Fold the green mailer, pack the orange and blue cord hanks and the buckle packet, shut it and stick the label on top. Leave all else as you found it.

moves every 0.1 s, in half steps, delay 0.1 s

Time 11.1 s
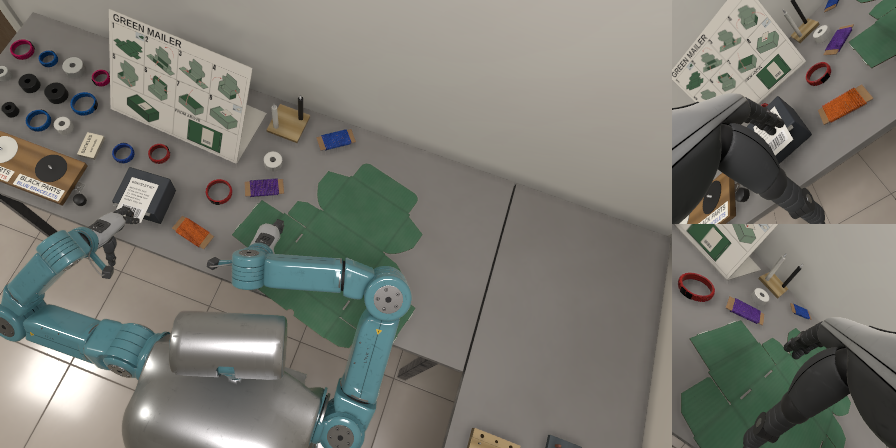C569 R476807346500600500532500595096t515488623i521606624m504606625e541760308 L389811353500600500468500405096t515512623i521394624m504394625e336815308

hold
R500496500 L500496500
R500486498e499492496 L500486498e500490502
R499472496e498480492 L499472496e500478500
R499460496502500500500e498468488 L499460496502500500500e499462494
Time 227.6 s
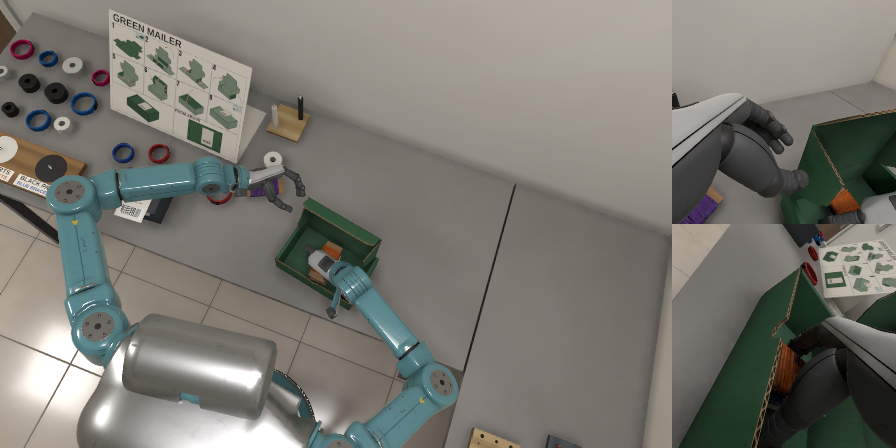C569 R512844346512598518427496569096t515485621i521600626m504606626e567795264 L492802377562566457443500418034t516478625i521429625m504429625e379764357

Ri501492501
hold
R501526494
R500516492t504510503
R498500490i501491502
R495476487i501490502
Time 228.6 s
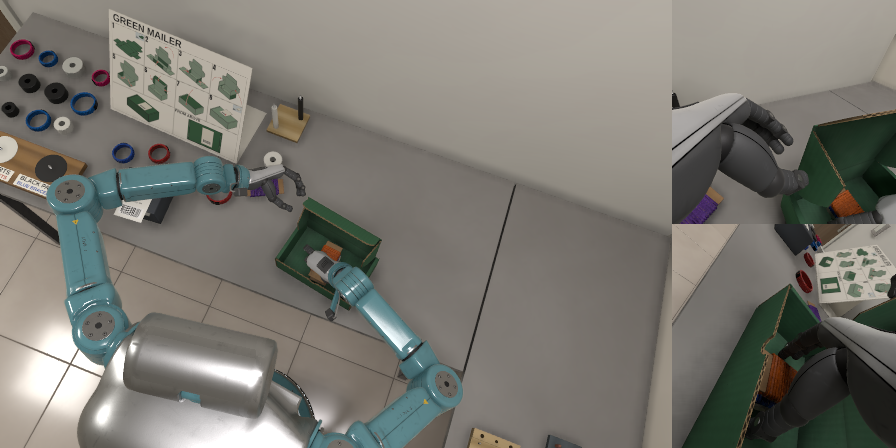C569 R511837343511598518427496569090t519494624i522592628m504606626e569793263 L492802378562566457443500418034t516478625i521429625m504429625e379764357

R500496500i499508498
hold
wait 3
R500500498
R497498496
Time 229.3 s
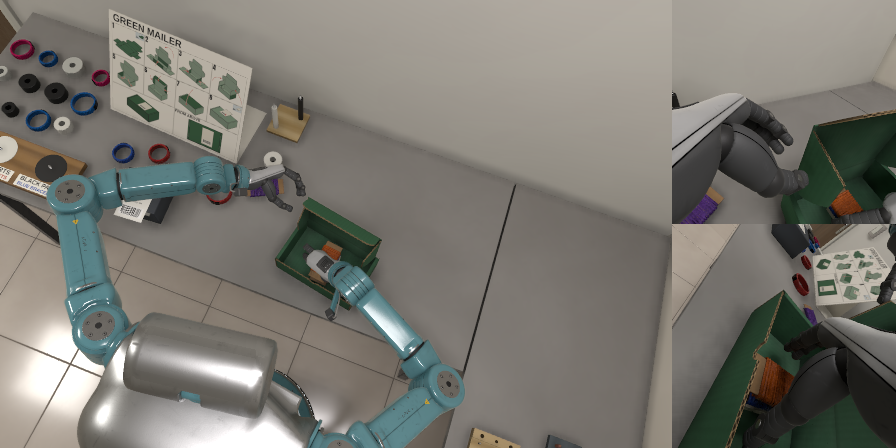C569 R511835343511598518427496569096t516488623i521606624m504606626e569792263 L492803378562566457443500418034t516478625i521429625m504429625e379764357

hold
hold
R500498500t499503501i500499500 L500502500500502500500m500499500
R499482496500504500500t499511501i500494501m500494499 L497502505502506502500t500505500i500494500m500494500
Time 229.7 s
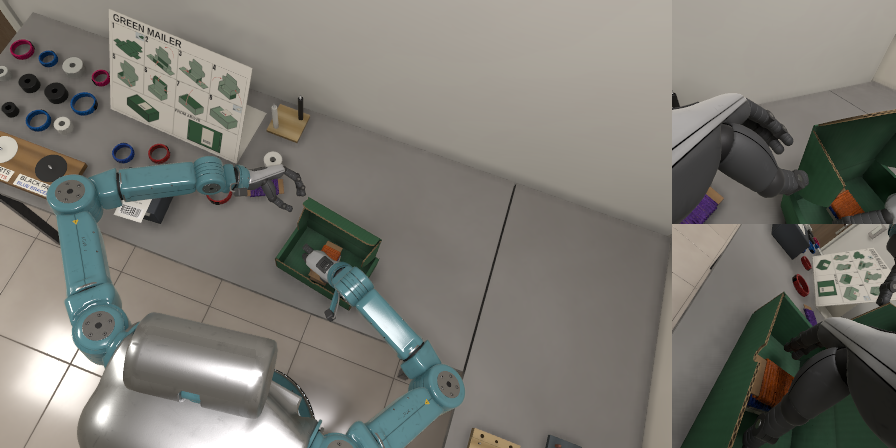C569 R511835342511598518427496569096t516488623i521606624m504606626e569792263 L492803378562566457443500418034t516478625i521429625m504429625e379764357

R498458492500510502500t500516501i500489501m500489499 L493502507507512503500t500511500i500489500m500488500
R498430488501516504500i500491500m500489500 L488500511511522506500t500512500i500488500m500488500
R495410485501522506500t500511500i500494499m500488500e514468507 L484502513514528507500
R491402487500528510500t500505500i500493499m500488500 L484500513514532509500
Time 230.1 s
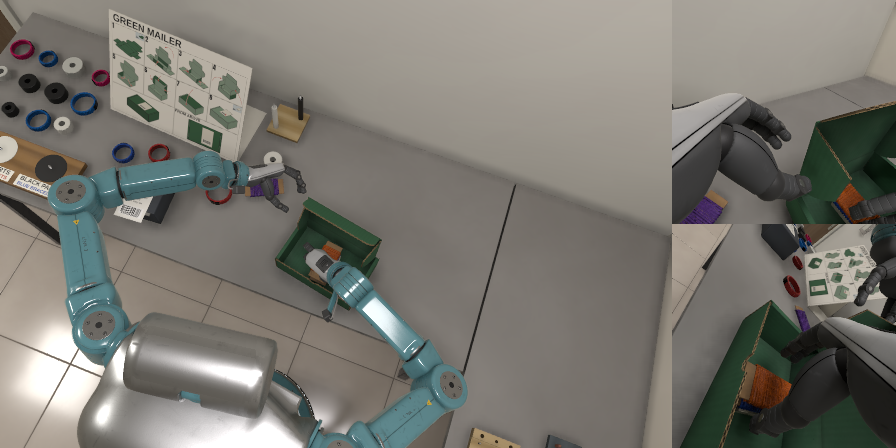C569 R510826341511598518432494573078t516502624i521594626m504596625e571790263 L491803379556569455436502423053t515487625i521419625m504419625e380765357

R486404493499530515500t500506500i501500500m500499500 L484502513514532509500
R485406495497532517500t501519498i500491500m500497500 L484502513514532509500
R489408498497532517500t500501500i500497500m500497500 L485502515514532509500
R493406504497532517500 L484500513516532509500
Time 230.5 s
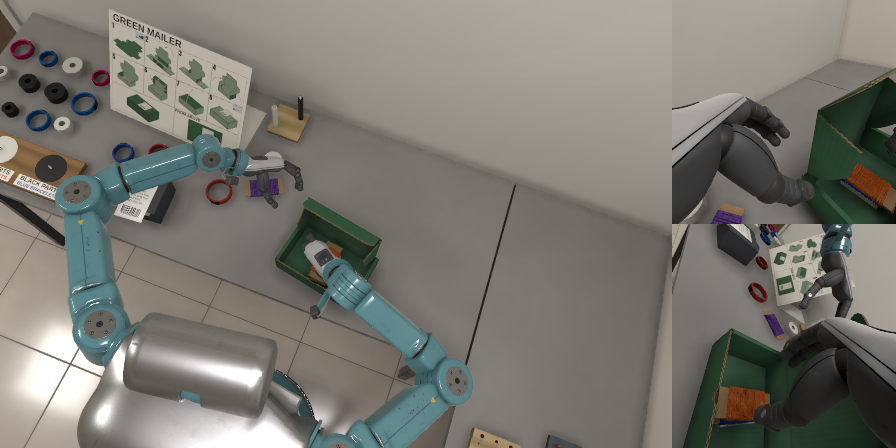C569 R508806339505599515450489586062t516512624i521589626m504589625e572783267 L487803382541577451420504440060t515491625i521416625m504416625e383767358

R498406511495532515500i500499500 L484500513516534509500
R503406528494526509500 L484502513514534509500
R511410547493518504500t500499500 L484502513514532509500
R515426556492512502500 L484502511514530509500e528486509
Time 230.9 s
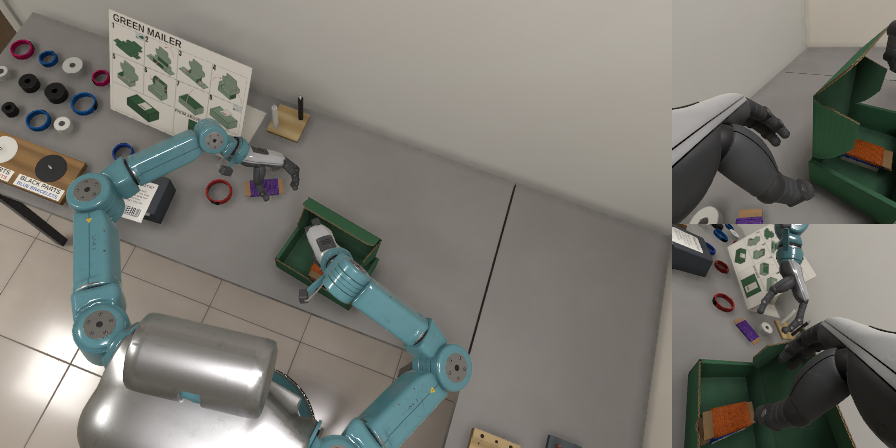C569 R507786341498599512471488595061t515509624i521585626m504585625e569774276 L483804384524584451408504461060t515491625i521416625m504416625e390767360

R517446556492506500500 L484500511514530507500e528484507
R519476555493502497500 L487502509512524508500
R523500555495502497500 L491502508509518504500
R523516553496502499500 L494502503505510503500
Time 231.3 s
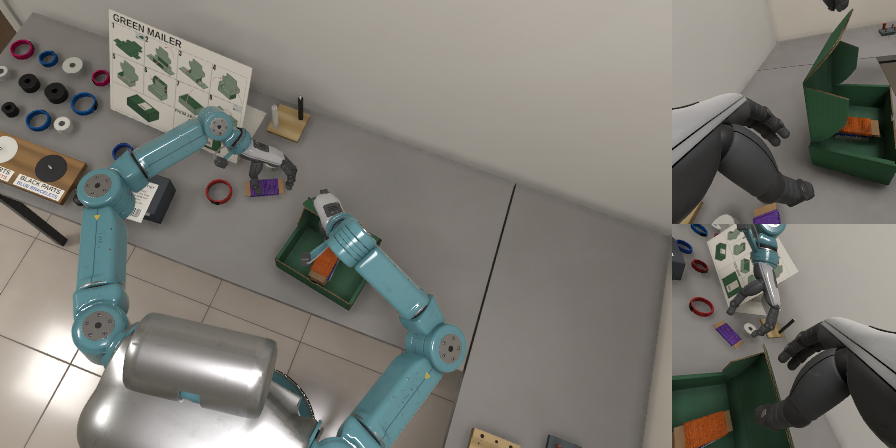C569 R510774353498600506477494597060t515509624i521584626m504585625e564764284 L479804387509590457402501481060t515491625i521416625m504416625e395764361

R523518553496500499500 L498500502
R522518551496500499500
R522518549498500498500
R521518545498500498500
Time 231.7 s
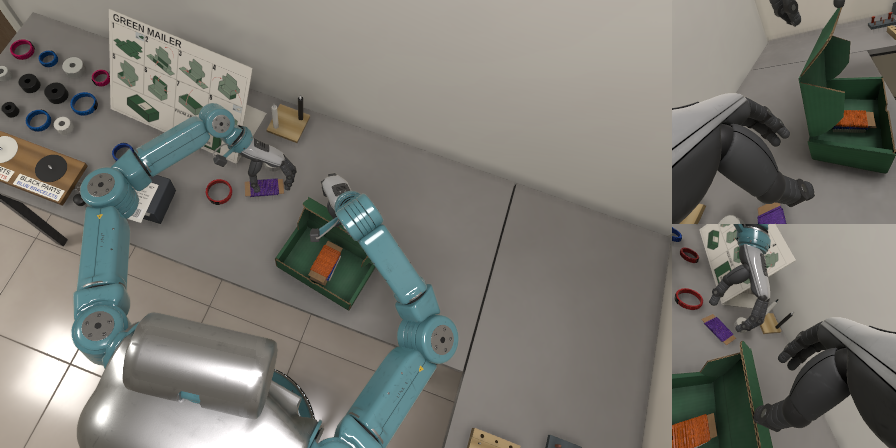C569 R515778363499600502477498597060t515509624i521584626m504585625e560763287 L478805387506591458401500486060t515491625i521416625m504416625e397764361

R518516539498500498500
R511510524
hold
hold
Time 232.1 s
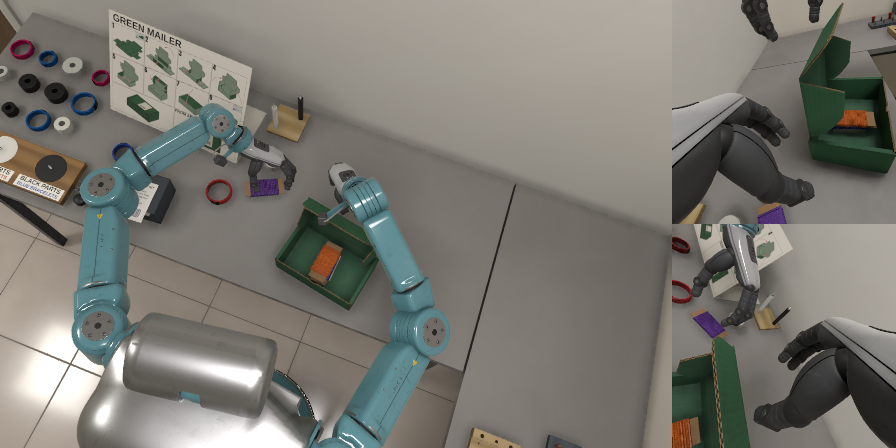C569 R519781371500600500477500597060t515509624i521584626m504585625e556763290 L478805387506591458401500486060t515491625i521416625m504416625e396764361

hold
hold
hold
L498500498
hold
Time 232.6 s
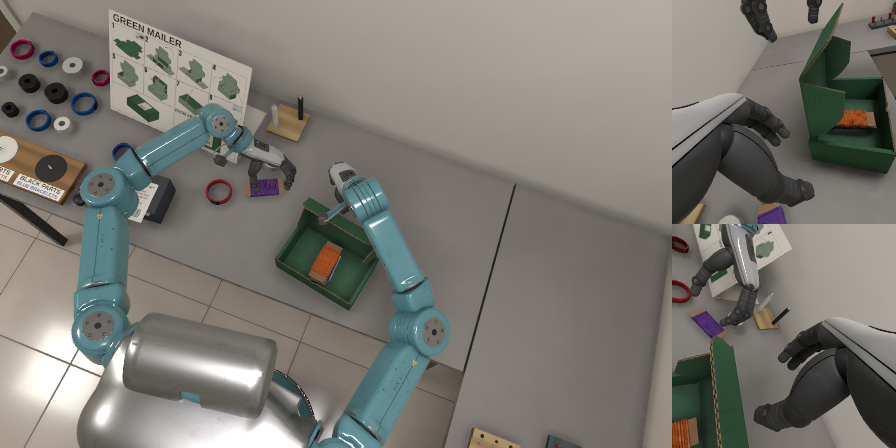C569 R519781371500600500477500597060t515509624i521584626m504585625e556763290 L478804387506591458401500486060t515491625i521416625m504416625e396764361

hold
hold
R492510489
R485522476
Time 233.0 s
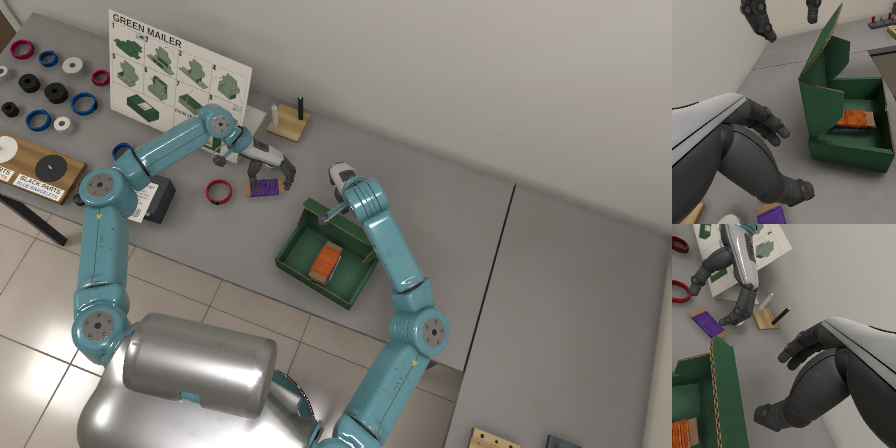C569 R519781371500600500477500597060t515509624i521584626m504585625e556763290 L478804387506591458401500486060t515491625i521416625m504416625e396764361

R479526465e517518484
R476524460
R473526458
R473528458
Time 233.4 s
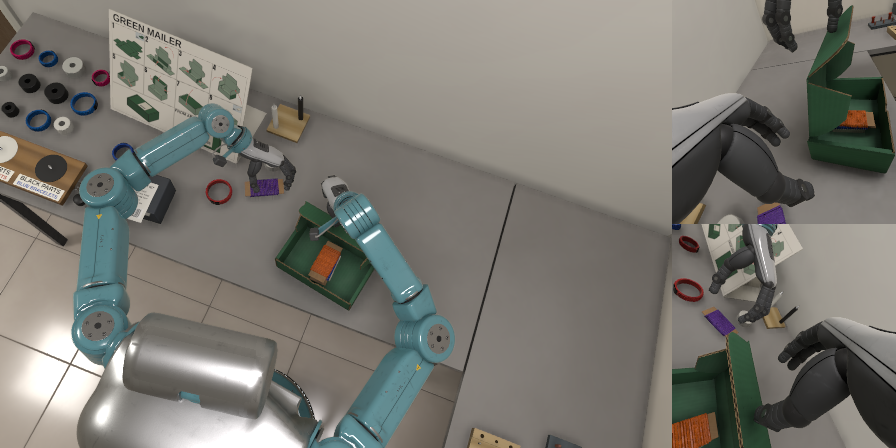C569 R514786364500600501477500597060t515509624i521584626m504585625e559766287 L478804387506591458401500486060t515491625i521416625m504416625e396764361

R476530460
R476532460
R476536460502500502500
R476536462504500501500
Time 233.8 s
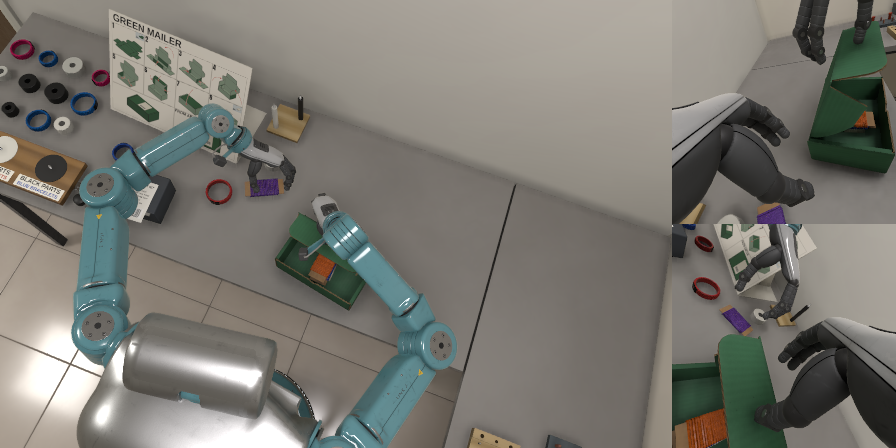C569 R509792355500600501477499597060t515510624i521584626m504585625e562772284 L478805387506591458401500486060t515491625i521416625m504416625e396764361

R481534465509500502500 L506500501504506501500
R484532471513500504500 L517502503510512500500
R487528476515500503500 L527504505516520499500
R490522482513500504500 L536504505520524500500
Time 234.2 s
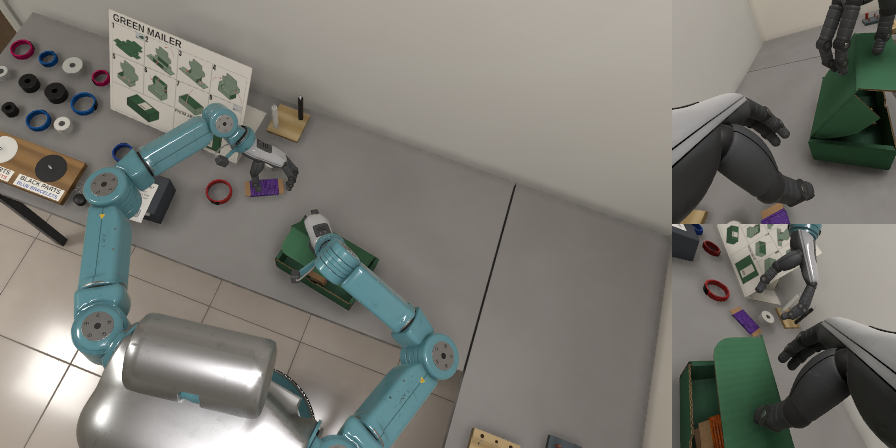C569 R505799348498600508477492597061t515508624i521584626m504585625e564778279 L480805388504592462400501492060t515491625i521416625m504416625e398764361

R496512489509500502500 L542506504522528500500
L547508499522528500500
R500502502 L559512488522528498500
Rt499501500 L573516476522530498500
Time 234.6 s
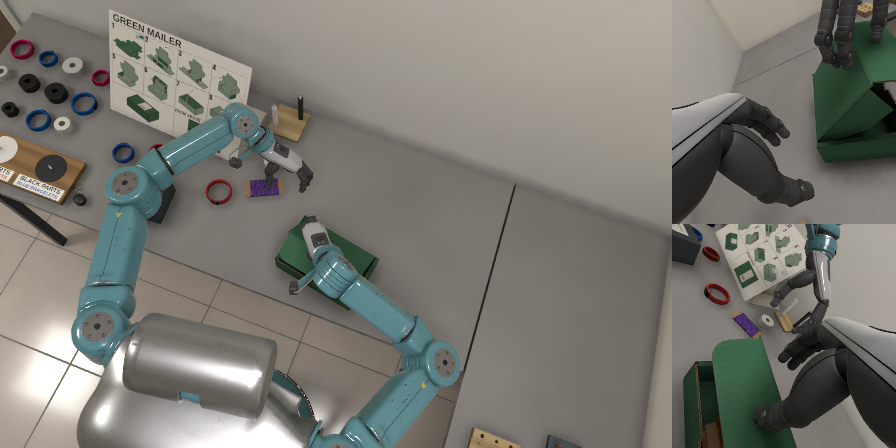C569 R504801346497599513478487597061t515508624i521584626m504585625e565782276 L491807388498598479401501514060t515491625i521416625m504416625e412763362

L587520465522530496500
Rt500502500 L592522459519528494500e575504489
L592524458517528495500e576502483
Rt500503500 L586528459515526495500e577506479
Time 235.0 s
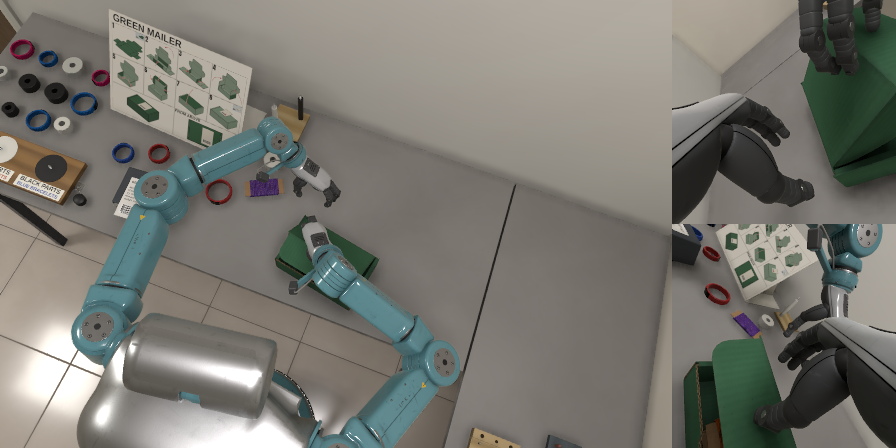C569 R504801346497599512478487597062t515508624i521584626m504585625e565782276 L507811381498600492405501533060t515491625i521416625m504416625e423764360

L570544464513520495500e565516477
L551560470509512496500
L530574476504506497500
L517576480
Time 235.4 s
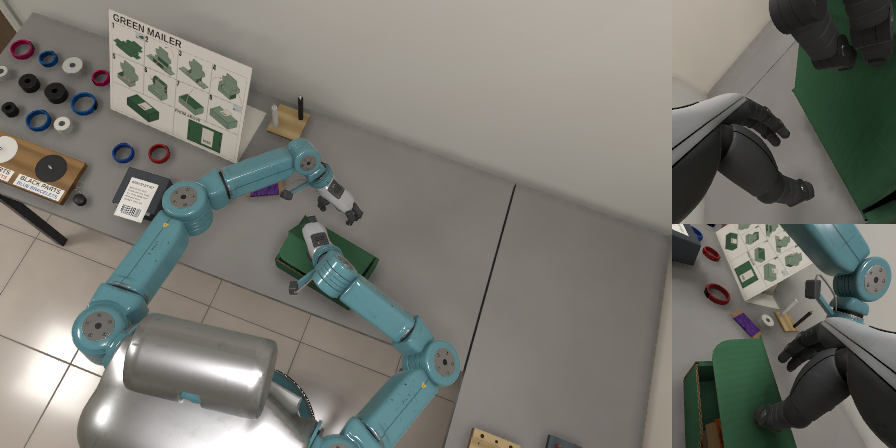C569 R504801346497599512478487597061t515509624i521584626m504585625e565782276 L520821374500600500411500545060t515491625i521416625m504416625e437767355

Rt500503500 L503560483500500500500
L495536483
L494516489
Rt499503500
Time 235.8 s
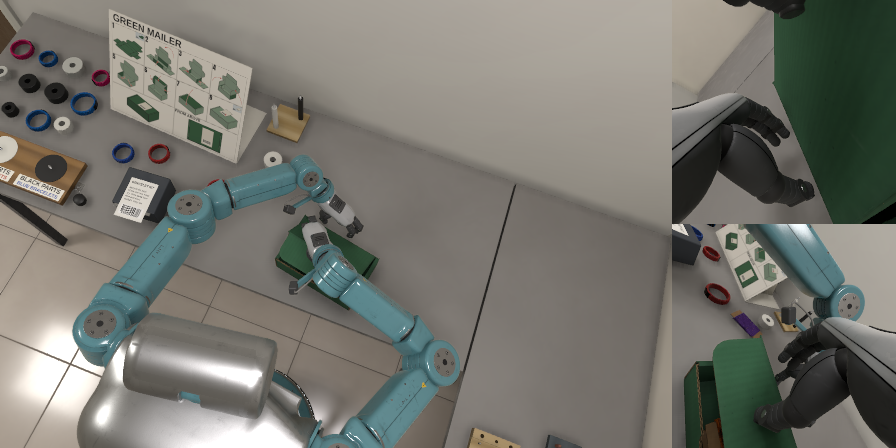C569 R504801346497599512478487597061t515509624i521584626m504585625e565782276 L521832371500600500411500545060t515491625i521416625m504416625e438774354

hold
hold
Rt500503500 L495500497
L490500492
R502506502506500501500 L493500493
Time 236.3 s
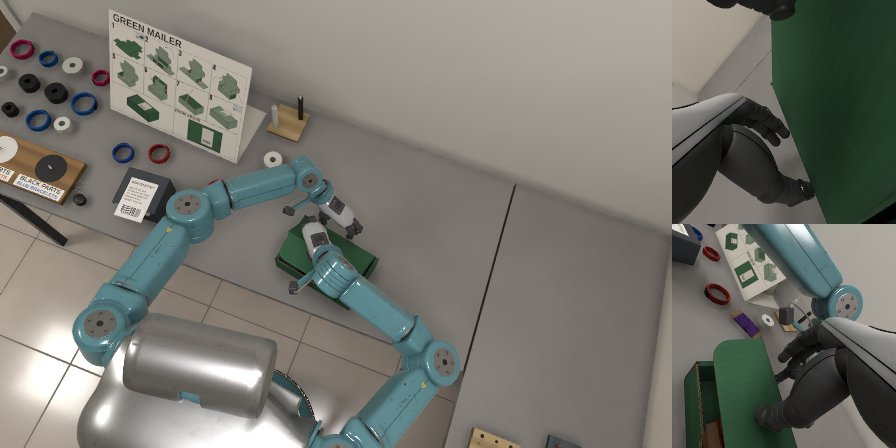C569 R504801346497599512478487597060t515509624i521584626m504585625e565782276 L520832370500600500411500545060t515491625i521416625m504416625e437774354

R502512500511500504500
R502516498515500503500
R500516500517500503500
R500518500517500503500
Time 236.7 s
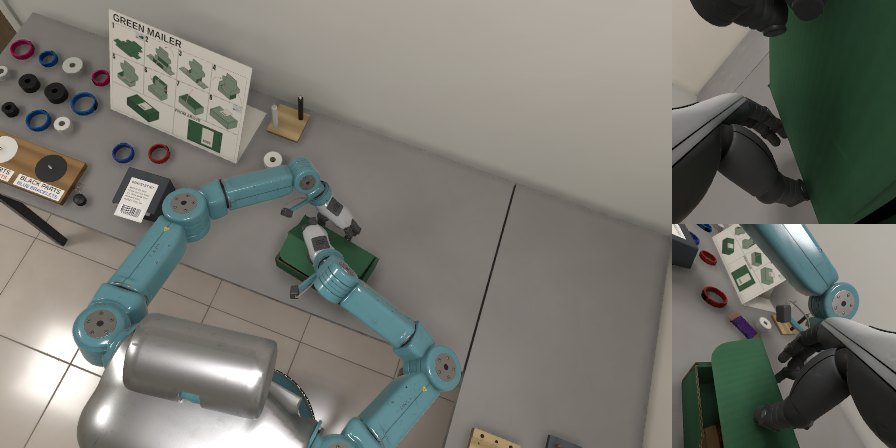C569 R504802346496598518478481596061t516509624i521584626m504585625e566785273 L519832369500600500411500545060t515491625i521416625m504416625e435775355

R502520500515500505500t499504500
R504530501515500503500e508524468
R503542504513500502500t498505500 Lt501500499
R502546500513500502500t498506500 Lt502500499
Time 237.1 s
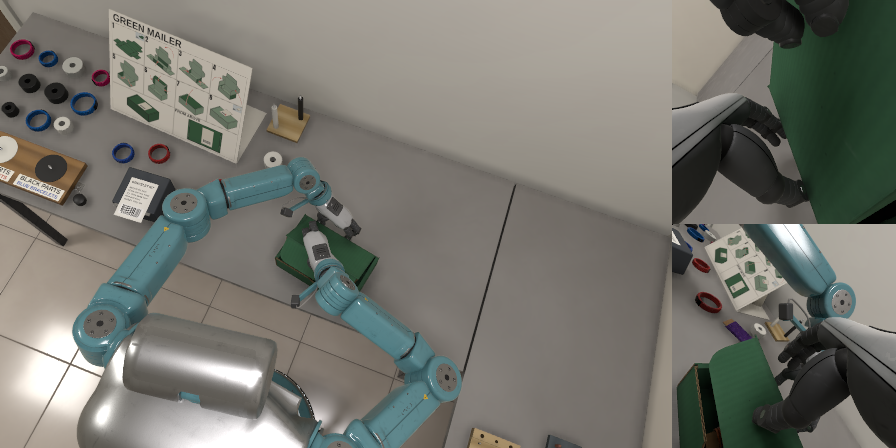C569 R503806346493596528479471593062t516508624i521584626m504585625e568790267 L519832369500600500411500545060t514491625i521416625m504416625e435775355

R501544494515500503500
R498540492517498503500t497507500 Lt503500500
R498538492517500503500
R498536492515500503500t496508500 Li501500500
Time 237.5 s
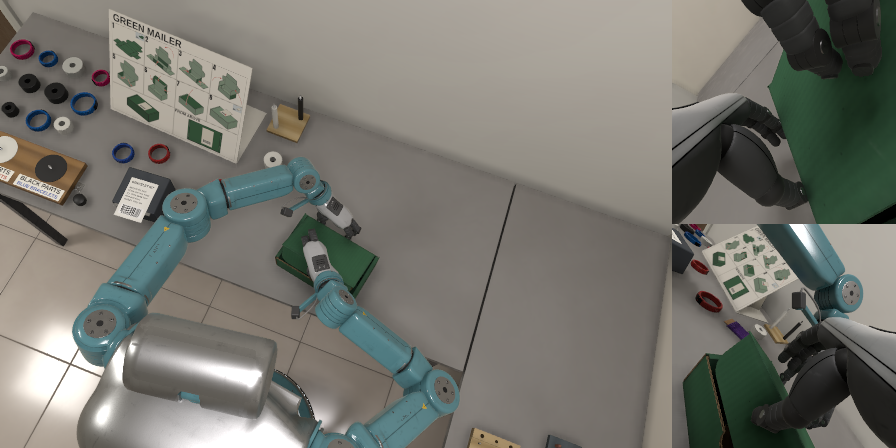C569 R503814344491593537479462590062t517507624i521584626m504585625e567797260 L519832370500600500411500545060t513491624i520416625m504416625e435775355

R501530494515500503500t495508500 Lt504500500
R502518498 Lt504500501
Lt505500501
Li502499500
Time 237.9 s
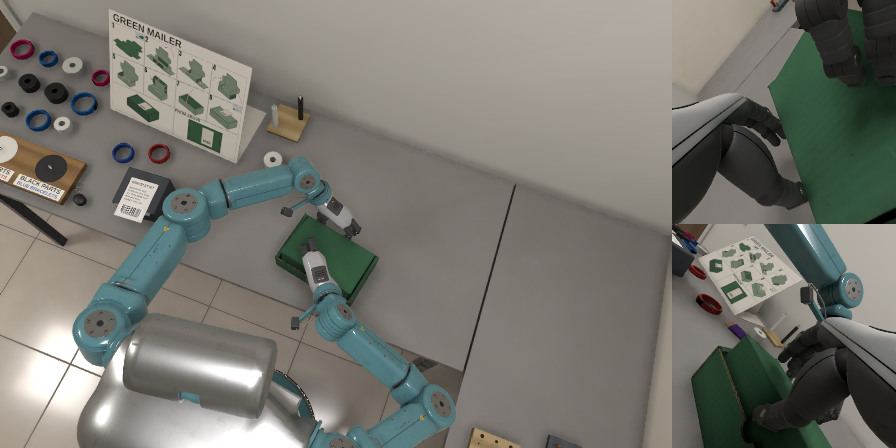C569 R502820342489589544480455587060t516509624i521584626m504585625e566803253 L519832370500600500411500545060t513491624i521416625m504416625e435775355

R503502506t496507500
Lt505500500
R503502506500500498500t495507500 Lt506500500
R501504506495500497500
R500504508491500496500
R498504509489500496500t496506499 Li501499500
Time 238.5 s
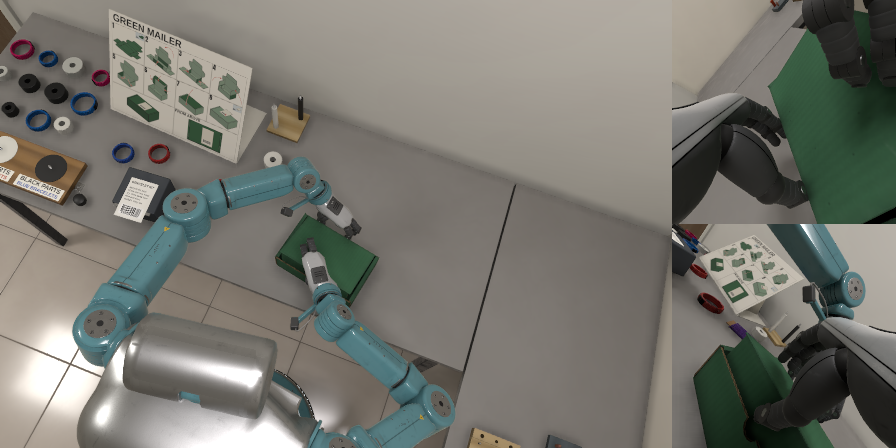C569 R502820342490590542480457588060t515510625i521584626m504585625e566803254 L519832370500600500411500545060t514491624i521416625m504416625e435775355

R498504509487500496500 Li501499501
R500506508487500496500
R499506506487500496500
R499506506487500496500t498506500 Lt506499500
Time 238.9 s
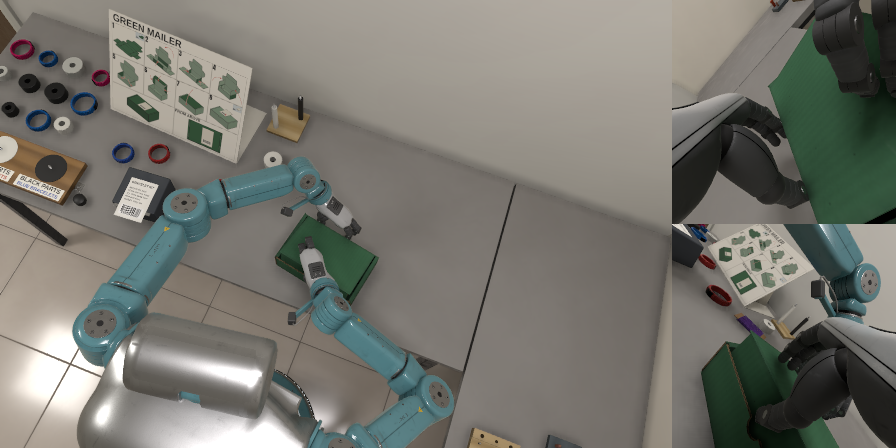C569 R501821343492594533480466592060t514509624i521584626m504585625e565800259 L519832370500600500411500545060t515491624i522415626m504416625e435774354

R499506506487498494500 Lt506499501
R499506506487498494500t499506500 Li500500499
R499506504487500496500t499506500
R499508504485500497500t499506500 Lt502496500i499499500m500501500
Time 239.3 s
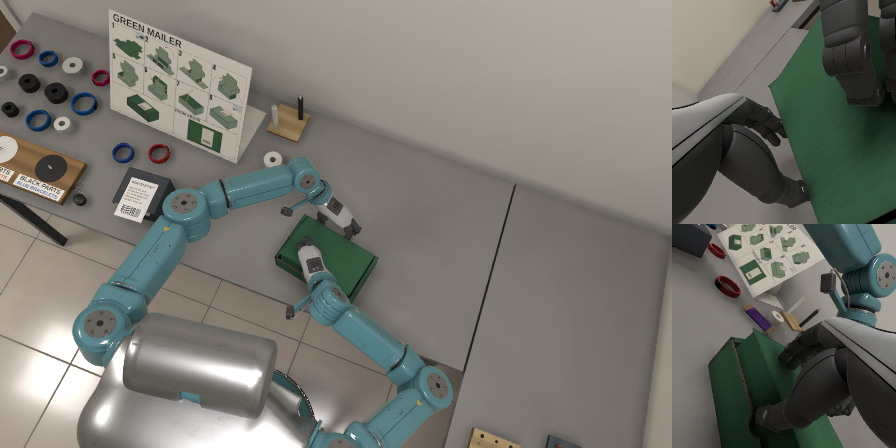C569 R500822343494597524478475594060t514509624i521584626m504585625e564798263 L519832370500600500411500545061t515491625i522415626m504416625e435774355

R499510504485500495500 Lt501491499i499502500m500503500
R499510504485500495500i501500499 Lt501486499i499506500m500505500
R498510502485500495500t499504499e497484525 Li500507500
R498510502485498495500e496484523 Lt501495500m500501500
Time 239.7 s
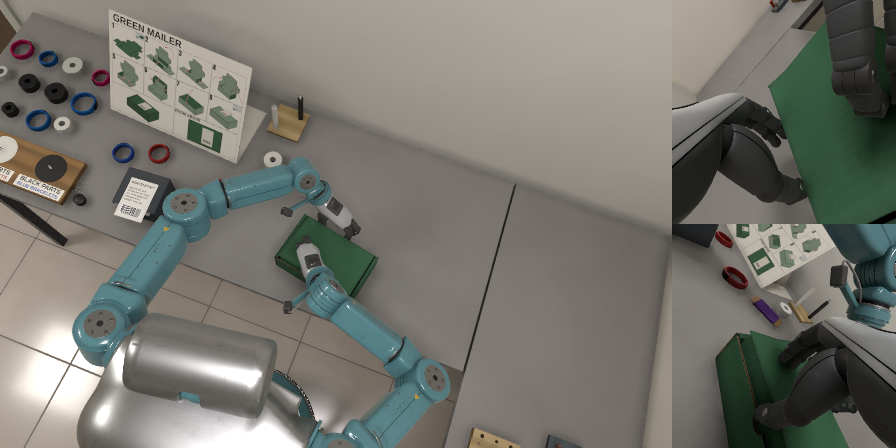C569 R500824342496599515479485596058t515511625i521584625m504585625e563797267 L519832369500600500411500545052t514485624i521417626m504418625e435775355

R498510502483498495500t499503499 Lt501502500i501501500m500498500
R498510502483500497500t498502500i501499501 Lt501505500i500499500
R498512500485500497500t498501500 Lt501506500i500497500m500498500
R498514498487500496500t500499500 Lt501506500
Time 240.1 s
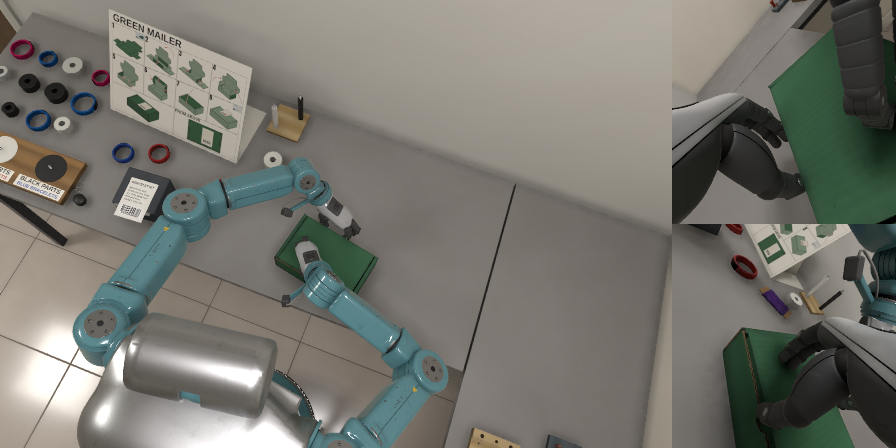C569 R500825342499600504478496597057t514513624i522584625m504585625e562794272 L519832369500600500411500545047t515482624i521421626m504418625e435775355

R498512498489500496500t501497500i499500500 Lm500499500
Rt501496501m501499501 Lt500503500i500498500m500499500
Lt500503500
Rt501498500 L500500500
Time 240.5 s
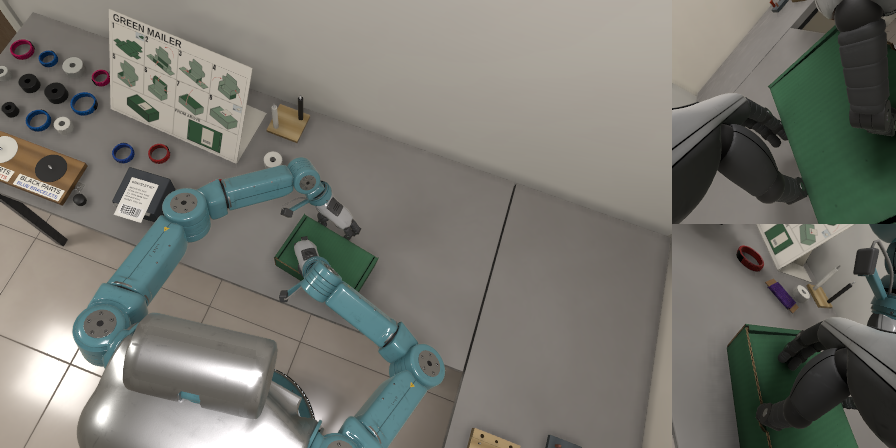C569 R499827342501600498478502598059t514511624i521584625m504585625e560793274 L519832369500600500411500545054t515487624i521418626m504417625e435775355

Lm500499500
R500504498 L500498502
R499488496 L504486507
R501468494 L504472511t501501500
R514450489504502501500 L496456513500496500500t501502500i501498500
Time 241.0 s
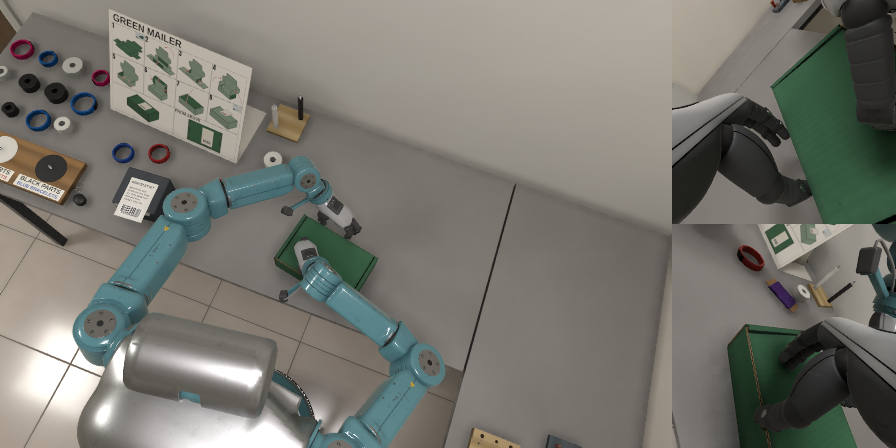C569 R499825342501600497478503598060t515509624i521584625m505584626e560793274 L520830370500600500411500545057t515489624i521417626m504416625e435774355

R532448477511506502500 L484444511500492500500e471466518
R558452464517510503500 L462436512500486498500i500499500
R579456456523514504500 L445434509499480496500t500501500
R588458450527516505500 L431448503498474492500
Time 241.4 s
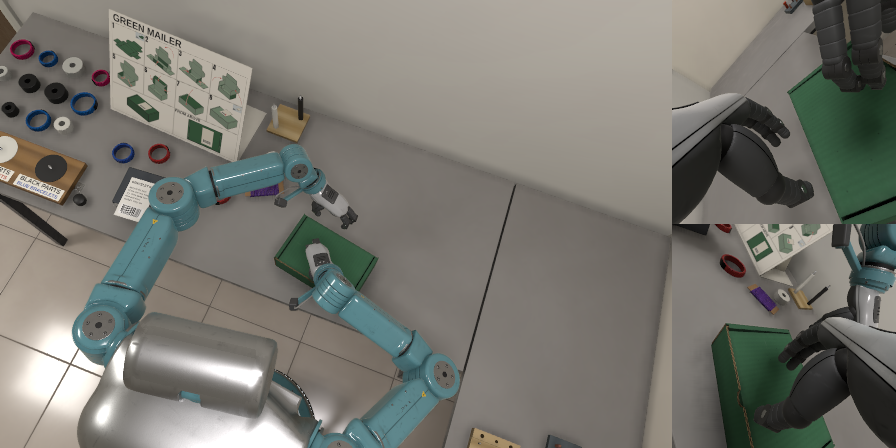C569 R508814336500600507483493598060t515509624i521584625m505584626e567790269 L514818373501600500408501538059t515490624i521416626m504416625e429768358

R584462451525516505500e560482390 L424464499498470490500
R570470460521512502500 L420474497498468488500
R550478472515510501500 L420478495498468488500
R526488485508506500500 L421480493495470487500e390488489
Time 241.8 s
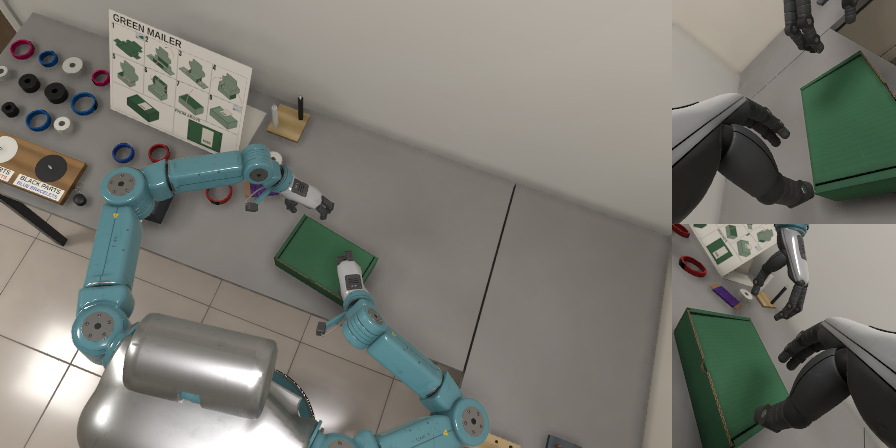C569 R524807328499597524493476597060t515509624i521584625m505584626e579787247 L499810373509600501402508517059t515491624i521416626m504416625e405765362

R509496496 L425480494496472489500
L440482495496476491500
L456488496499482494500
L477494498499492496500
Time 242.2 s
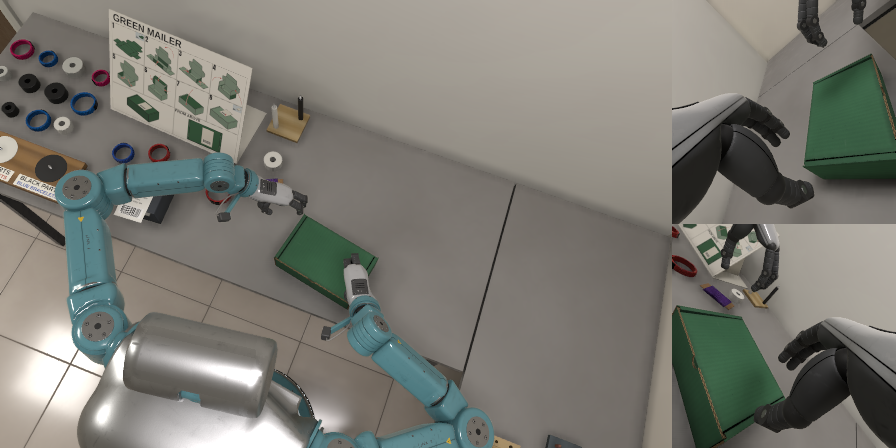C569 R526806327499596526495474596060t515509624i521584625m505584626e581786243 L485806372517599501401517497060t515491624i521416626m504416625e384762359

L494500499
hold
hold
hold
B498498505
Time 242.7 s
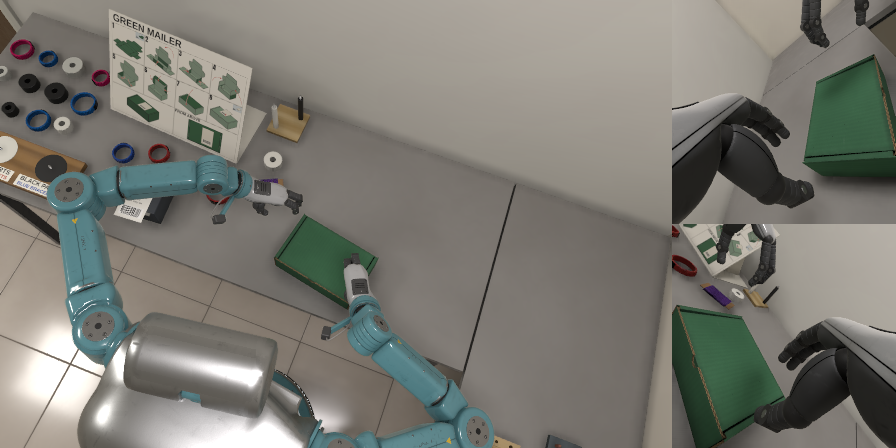C569 R526806327499597526495474596060t515509624i521584625m505584626e580786243 L483806371518598501402518495060t515491624i521416626m504416625e381762357

B492491518
B483481535
B476472550
B472468558
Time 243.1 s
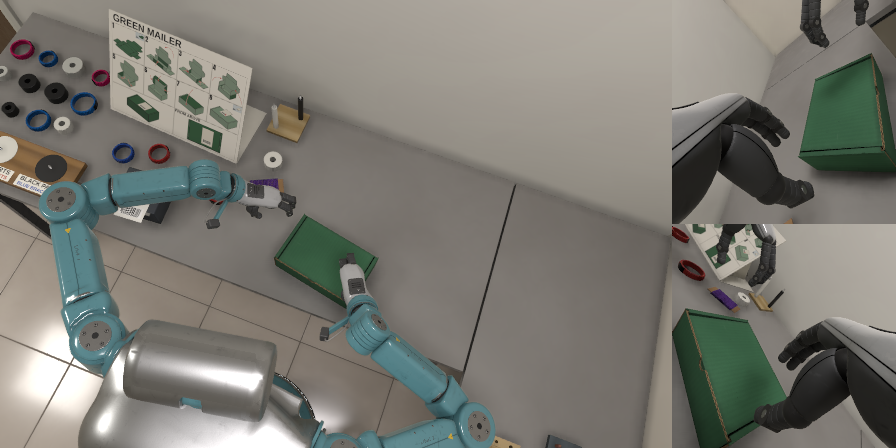C569 R523806326497597526490474596060t515509624i521584625m505584626e582786245 L478806369517598502402518490060t515491624i521416626m504416625e376762348

B472468559
B476472552
B482479538
B491489519
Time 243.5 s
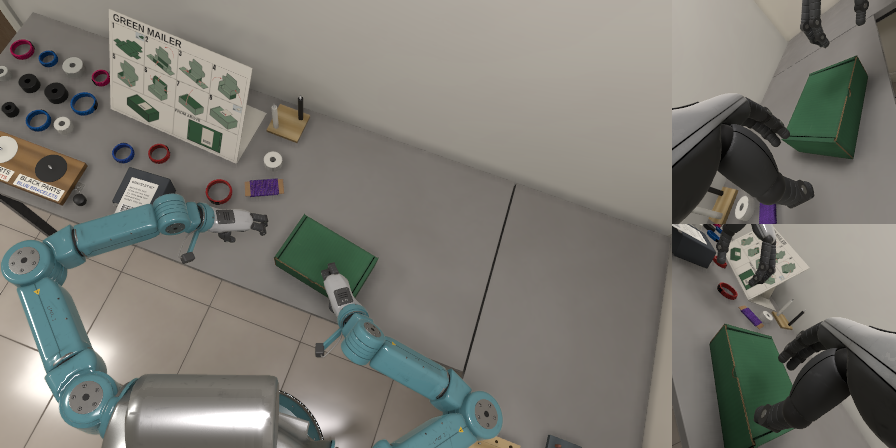C569 R514806320493596525474474593060t515509624i521584625m505584626e586786251 L462806354517598505405518473060t515491624i521416626m504416625e366762317

hold
hold
hold
hold
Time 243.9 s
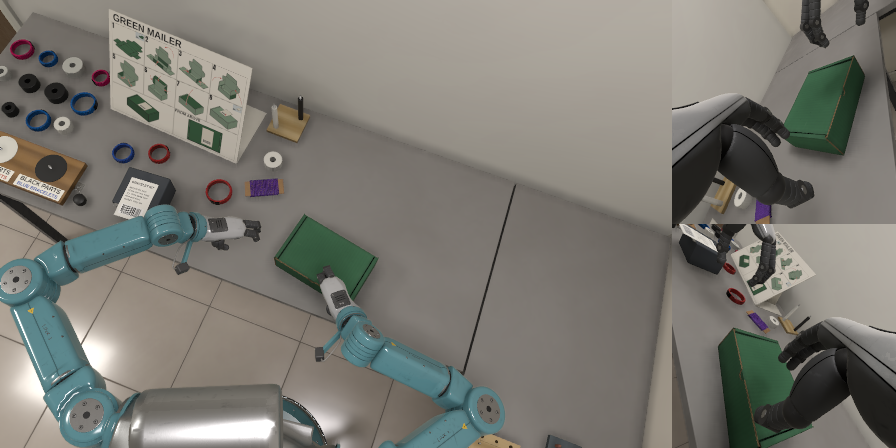C569 R513806319492597525470474592060t515509624i521584625m505584626e587786252 L460806351517598505406518470060t515491624i521416626m504416625e365762311

hold
hold
L482500503500492500500t500496500i500503500m500503500
L462500505502484498500t500490500i500508500m500509500
